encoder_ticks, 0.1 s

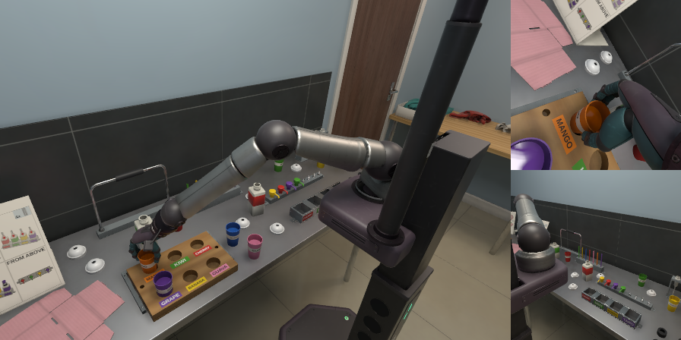R joints -65 75 -10 57 -29 18 55, 451 594 83, 2 -3 -100, 82 58 0, 44, tips 15 15 124, 24 75 125, 6 75 125, -10 41 58, -22 41 52. Torso joints 816. Base. Camera -256 782 828, 64 -57 -52, -64 -77 5
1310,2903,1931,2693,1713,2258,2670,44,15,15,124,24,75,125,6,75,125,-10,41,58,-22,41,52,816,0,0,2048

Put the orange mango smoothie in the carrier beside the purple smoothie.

1308,2919,1925,2684,1715,2250,2677,30,16,23,124,24,70,125,6,71,124,-10,41,58,-21,41,52,816,0,0,2048
